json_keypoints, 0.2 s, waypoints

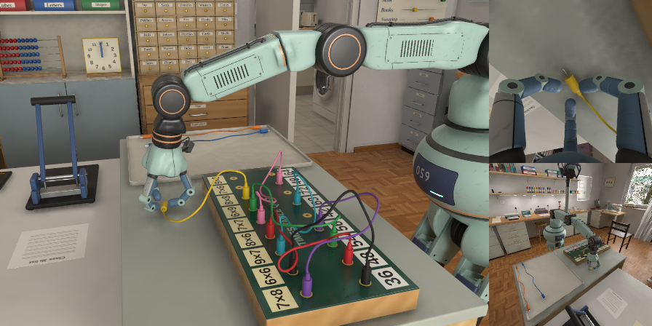R 732 -60 14, 13 -10 -99, -32 94 -14, 28, tips 0 -22 132, 19 11 132, -19 11 133. Base. Camera 768 777 436, -24 -90 -37, -96 26 0
{"arm": {"points": [715.4, -47.8, 131.9, 739.2, -82.1, 16.8, 723.9, -37.1, 10.3], "thumb": [0.0, -22.0, 132.5], "index": [19.2, 10.7, 132.3], "middle": [-18.9, 11.2, 132.6]}, "base": [0.0, 0.0, 0.000]}

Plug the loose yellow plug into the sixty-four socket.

{"arm": {"points": [715.9, -46.0, 120.7, 739.2, -82.3, 6.2, 723.8, -37.2, -1.1], "thumb": [0.0, -21.6, 131.8], "index": [19.3, 10.7, 132.3], "middle": [-18.7, 11.2, 132.6]}}
